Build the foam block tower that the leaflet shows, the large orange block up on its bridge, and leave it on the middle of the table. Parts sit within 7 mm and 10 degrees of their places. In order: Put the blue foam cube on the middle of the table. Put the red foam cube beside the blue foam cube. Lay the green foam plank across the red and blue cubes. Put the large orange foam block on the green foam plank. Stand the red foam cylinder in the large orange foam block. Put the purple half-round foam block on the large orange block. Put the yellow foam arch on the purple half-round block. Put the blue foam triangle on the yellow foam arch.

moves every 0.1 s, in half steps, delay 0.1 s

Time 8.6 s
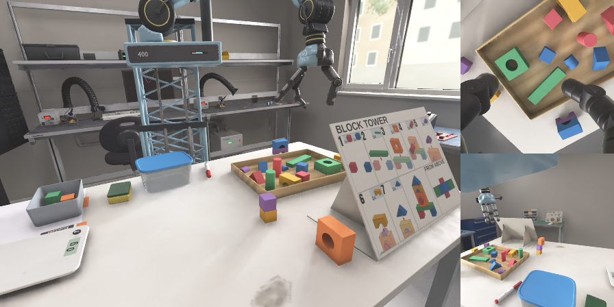C519 R570526457501600490404504528065t500448676i530623659m500536678r470623659e532369530

R488616514510532497500t500511500m500498500e550570464
R488614514510534497500t500512500
R486614515508534500500t500502499m500495499
R488608514508530500500t500510498i500499500m500483496r500499500
R489594512506526500500t500503499i500502498m500501500r500502498
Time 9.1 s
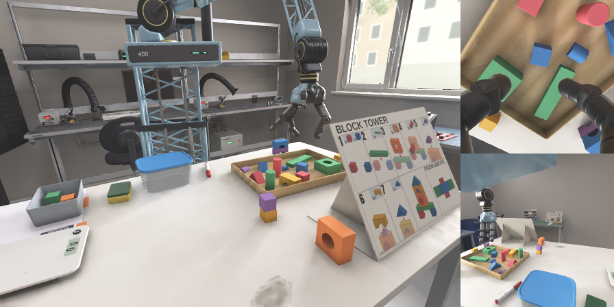C519 R567555461499600497416501554046t500460676i530622660m500529677r470622660e544388521

R492572509506522498500t500504499m500500501
R494552508504516499500t500501501i500503497m500509502r500503497e515538481
R497528503i500505496r500505496e508522491
R499510502e503508497
Re501500496
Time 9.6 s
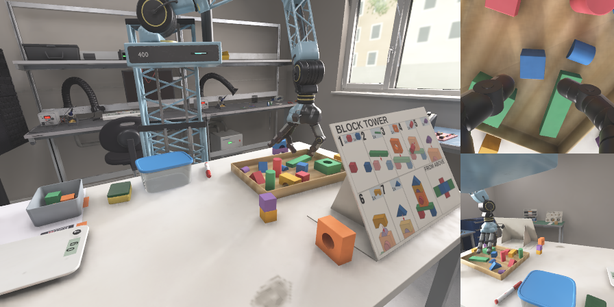C519 R566567463499600500423500564047t500463676i530622660m500533678r470622660e547397517

hold
hold
R501518496
R501538491500502500500
R501556491
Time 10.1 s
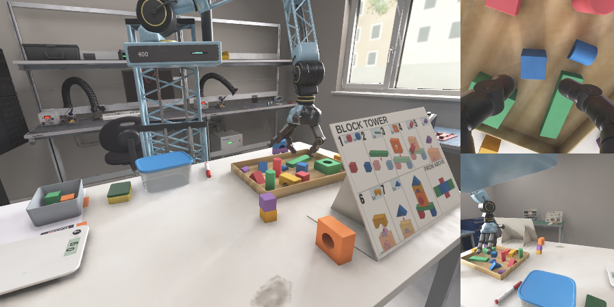C519 R566570462499600500423500564047t500463676i530623658m500534678r470623658e548400516

R504556493e514546479
R501550498e512540484
R499536498t500502500m500498500e509530487
R500520500t500505500m500495500e504514493
R500510500t500505500e502508493
